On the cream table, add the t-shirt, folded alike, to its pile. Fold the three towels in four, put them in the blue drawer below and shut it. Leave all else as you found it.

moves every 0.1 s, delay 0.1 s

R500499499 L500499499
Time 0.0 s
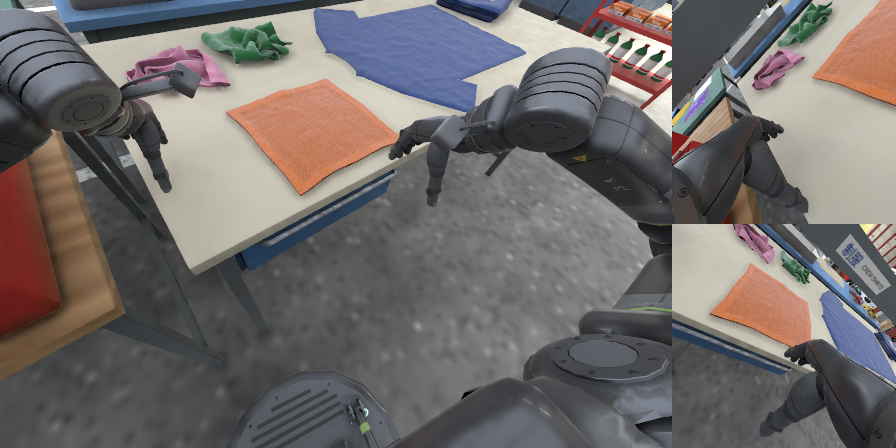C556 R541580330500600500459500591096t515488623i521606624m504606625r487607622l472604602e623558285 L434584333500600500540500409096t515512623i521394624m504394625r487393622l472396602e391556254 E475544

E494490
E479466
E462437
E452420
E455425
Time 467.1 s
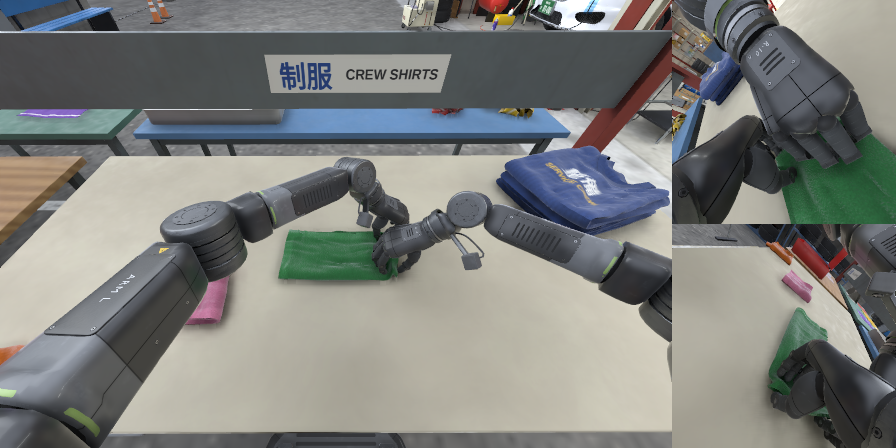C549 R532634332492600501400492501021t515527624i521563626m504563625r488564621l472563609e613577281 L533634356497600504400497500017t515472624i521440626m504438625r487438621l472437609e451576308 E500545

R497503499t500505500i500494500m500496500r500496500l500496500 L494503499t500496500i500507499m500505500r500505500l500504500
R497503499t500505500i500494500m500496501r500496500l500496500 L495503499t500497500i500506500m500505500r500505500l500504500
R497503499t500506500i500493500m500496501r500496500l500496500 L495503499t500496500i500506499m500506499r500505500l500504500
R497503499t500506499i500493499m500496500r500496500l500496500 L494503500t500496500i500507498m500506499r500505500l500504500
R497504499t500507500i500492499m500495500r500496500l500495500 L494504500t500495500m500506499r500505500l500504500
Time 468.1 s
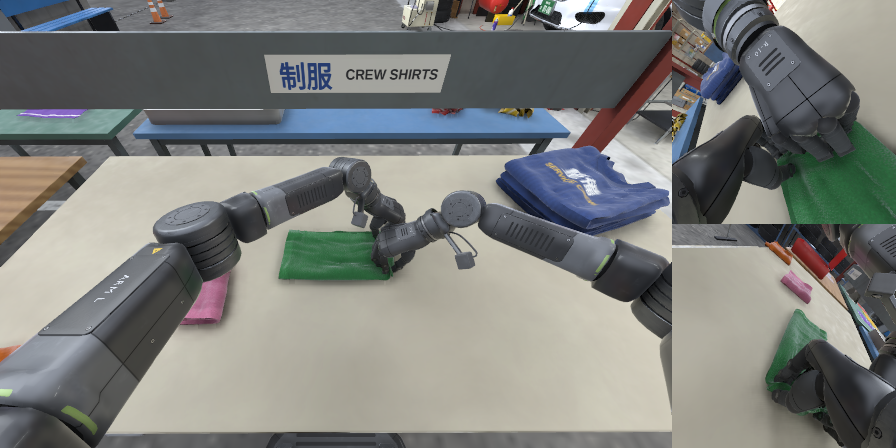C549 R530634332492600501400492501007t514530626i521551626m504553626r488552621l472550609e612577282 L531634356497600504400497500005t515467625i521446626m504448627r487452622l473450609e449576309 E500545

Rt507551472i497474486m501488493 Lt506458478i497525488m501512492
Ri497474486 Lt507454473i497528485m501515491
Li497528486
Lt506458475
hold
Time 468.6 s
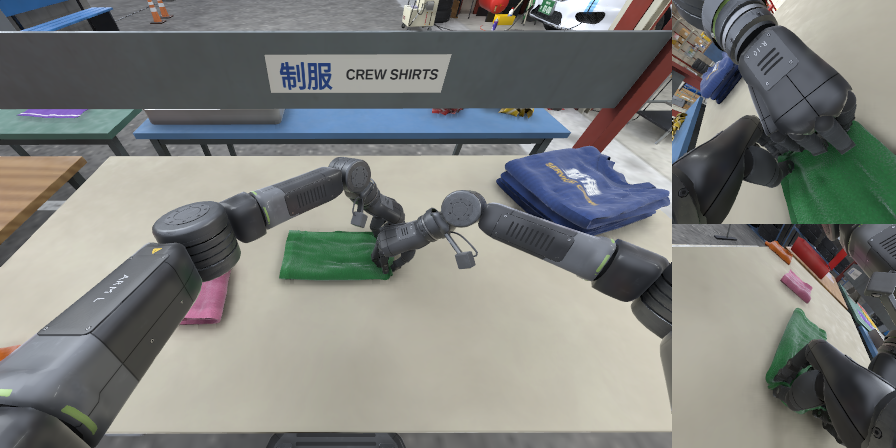C549 R530634333492600501400492501002t515535625i521551626m506553625r487548622l472549609e612577282 L531634356497600504400497500000t516462624i522447626m506448626r487453622l473452609e449576309 E500545

Lt505458475
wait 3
R499501497 L496500499
R498497497 L495496499499500499500
R495492497499500497500e499492505 L493491500499500498500
R493486498500500496500 L492486500499500497500
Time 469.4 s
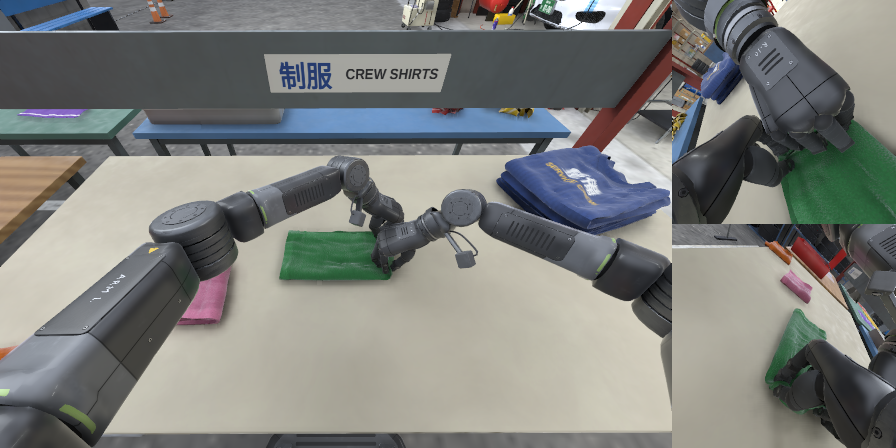C549 R530632332494600500400494501002t514535625i521551626m507553625r487548622l472549609e612576282 L529633355498600503400498501000t516461624i522447627m507448626r487453622l473452609e446576308 E500545

R491483498500499496500 L490483500499500497500
R491484498500500496500 L489483499499500496500
R490485498500500496500 L489484499499500496500
R489486498500500496500 L489486500499500496500
R490488499500500496500 L489488500499500496500m498516492
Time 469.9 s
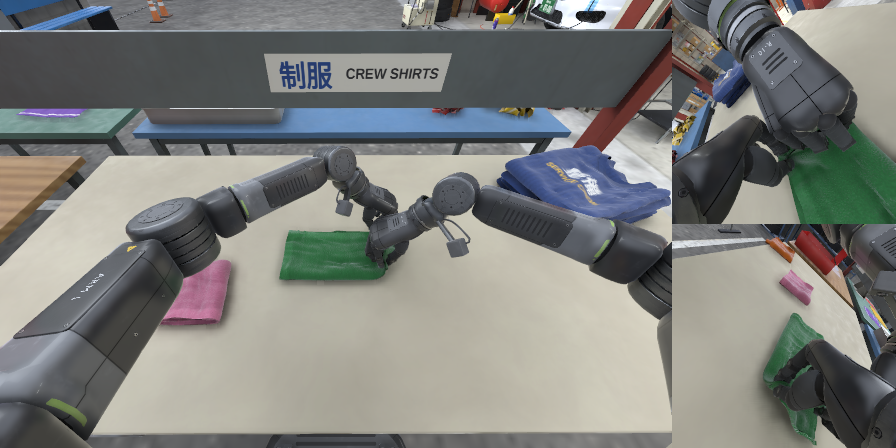C549 R525625332501600500400501501002t514535625i521551626m507553625r487549622l472549609e609571287 L525625355504600501400504501000t516461624i522447627m507447626r487453622l473452609e439575309 E500545

R492492499 L491491500
R495495499
Li497529485
L499499499t506458475m501516491
hold
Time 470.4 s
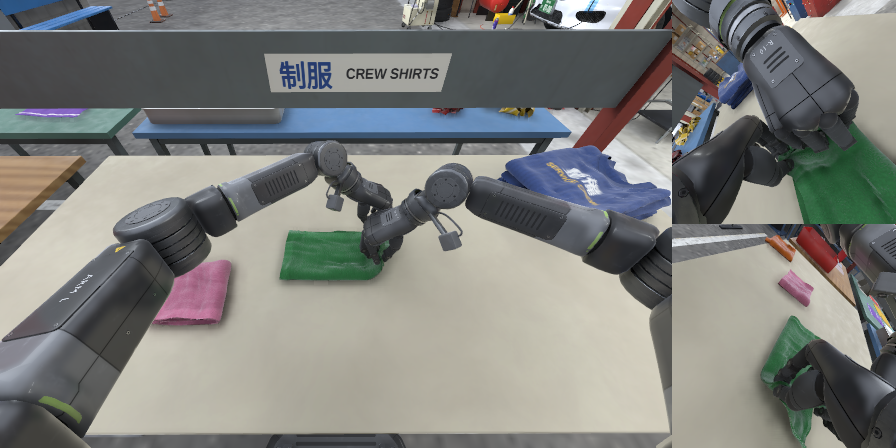C549 R524623332503600500400503501002t514535625i521551626m507553625r487549622l472549609e608570288 L523623355507600500400507501000t516461623i521446627m504448626r487453622l473452609e437575308 E500545

hold
Li497530485
R500500498 L501500499
R503501498500500501500 L505502499500500501500
R507503499500500502500 L510505499500500502500
R511505499500500503500 L513509500500500504500
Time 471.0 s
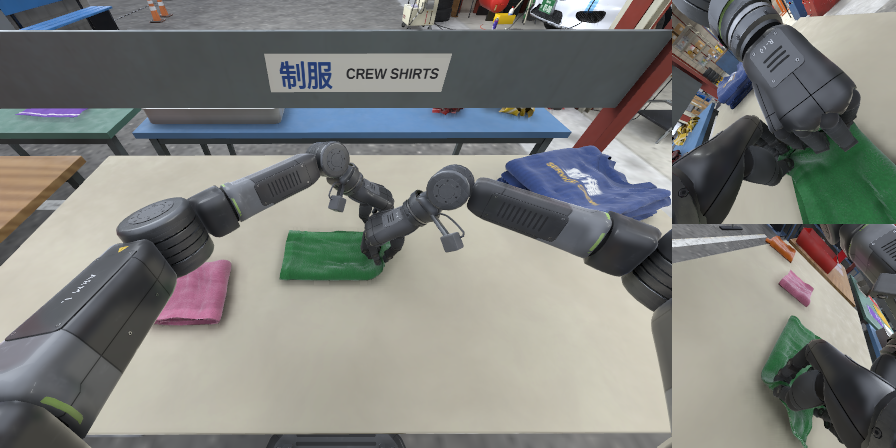C549 R525624331502600500400502501002t514535625i521551626m507553625r487549622l472549609e609571287 L525624355505600500400505501000t516460624i521446627m503449626r487453622l473452609e440575309 E500545

R512508499500500504500 L515512500500500505500
R512510499500500505500 L515512499500500505500e524497500
R509509499500500505500 L513511499500500504500e522497499
R507508499501500503500 L509509500501500503500
R504505499501500502500 L505506499501500502500
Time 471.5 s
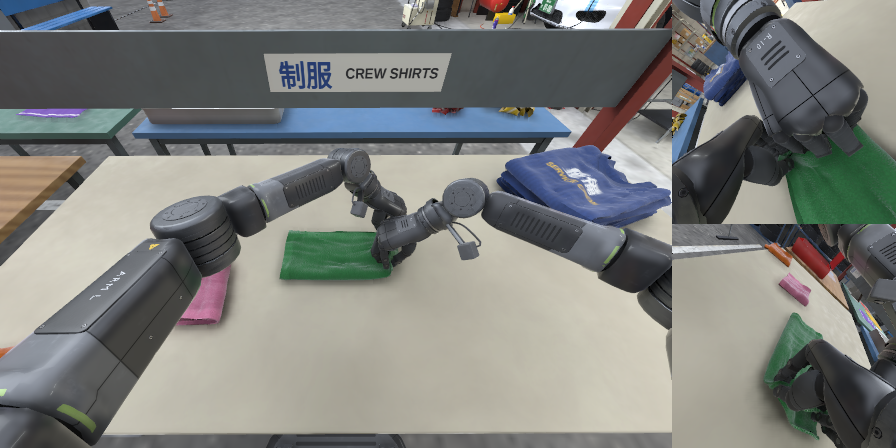C549 R530629332494600500400494501002t514535625i521551626m507553625r487549622l472549609e613574282 L532630355497600500400497501000t516460624i521446627m503449626r487453622l473452609e451574308 E500545

R501502499500500501500
R499499499
hold
hold
L500499499t505459476l500499500
L501499500t503473486i498517492m502504496r499491501l497492502
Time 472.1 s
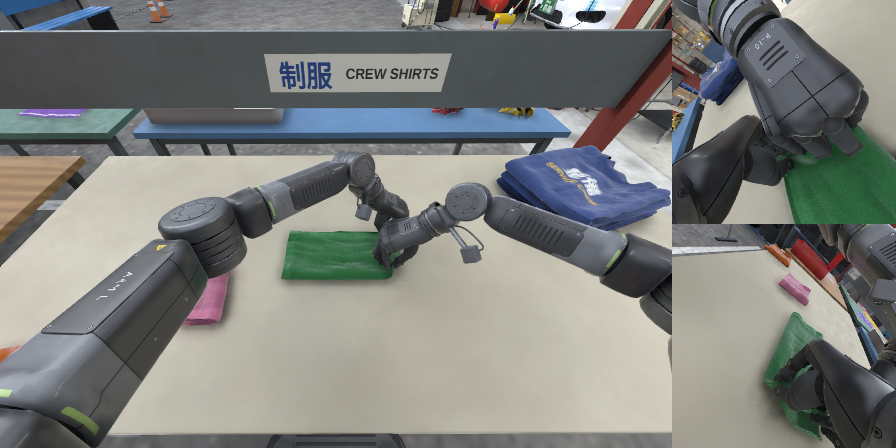C549 R531629331493600500400493501002t514535625i521551626m507553625r487548622l472549609e613575281 L533631355497600500400497501000t516460624i521446627m503449626r487453622l473452609e452574308 E500545

L503499500t500503498i500491500m501483500r499479502l497476502
L503498499t499525501i500478500m500471501r499471501l499469501
L504498499t500532501i501474498m501475499r500475499
L504498499t499528501i500478498m501483498r501485498l502487498
L504498498t500511500i500490499m501494499r501492499l502494498
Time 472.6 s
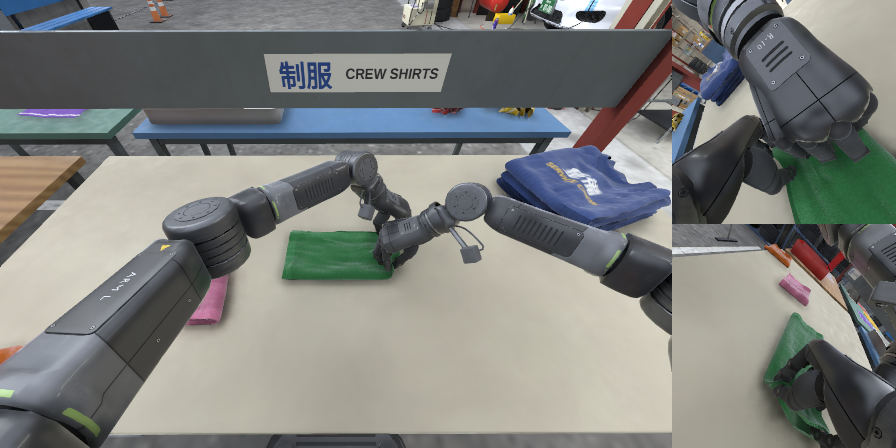C549 R531629331493600500400493501002t514535625i521551626m507553625r488547621l472549609e613575281 L535631355497600500400497501045t515483624i521424626m504422626r486423622l471420611e454574308 E500545

L503498499t500502500
L503498499
L504498499i500501500
L504497498
L503497499
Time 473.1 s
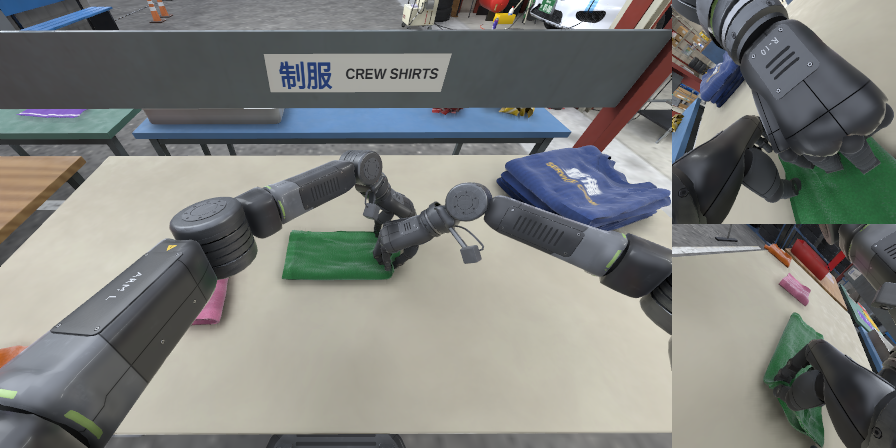C549 R531629331493600500400493501002t514535625i521551626m507553625r488547621l472549609e613575281 L537631355497600500400497501056t515489624i521418625m504418626r487418622l472416609e457574308 E500545

L502497499
L501498499
hold
hold
L499497499
L498494499
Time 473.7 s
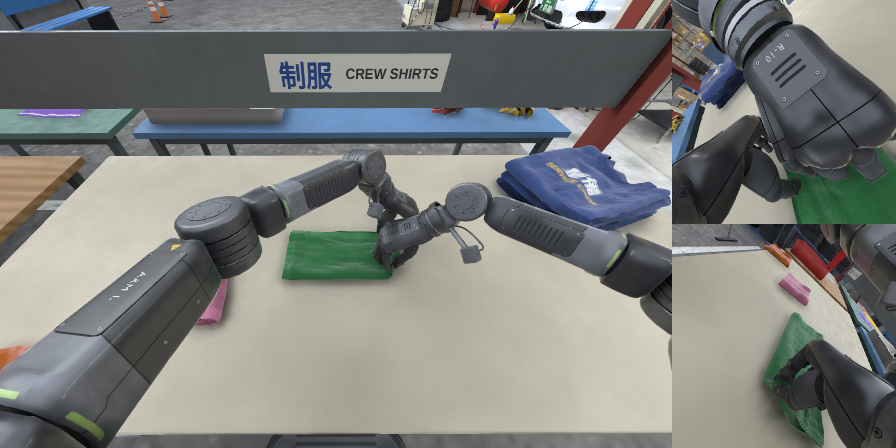C549 R531629331493600500400493501002t514535625i521551626m507553625r488547621l472549609e613575281 L538630355497600500400497501056t515489624i521418625m504418626r487418622l472416609e458573308 E500545

L496490499
L495488498e493491503
L495489498e494489504
L496492499e497491503
L498495499
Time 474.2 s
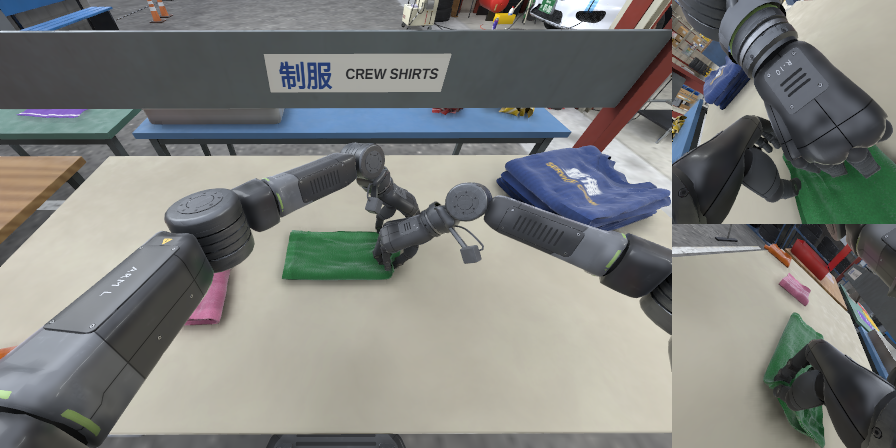C549 R531629331493600500400493501002t514535625i521551626m507553625r488547621l472549609e613575281 L537626355496600500400496501056t515489624i521418625m504418626r487418622l472416609e455570309 E500545

hold
hold
hold
L498502499t500497500i500501500m500501499r500502500l500502500
L498504498t501487499i500506499m500504499
L498507498t500496500i500502500m500501500
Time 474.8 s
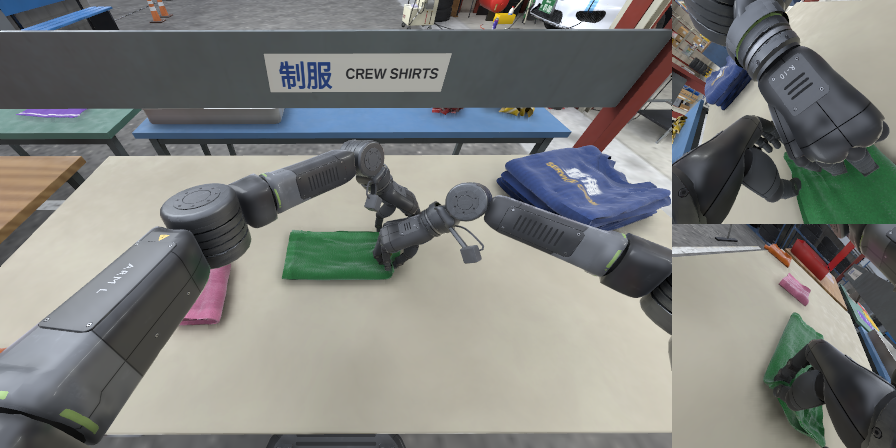C549 R531629331493600500400493501002t514535625i521551626m507553625r488547621l472549609e613575281 L536626355497600500400497501054t515487624i521419625m504419625r487418622l472417609e454570309 E500545

L498509498500500499500t500487499i500507500m500504500
L498511498t499505501i500499501m500500501
L498511498
L499511499
L499510499
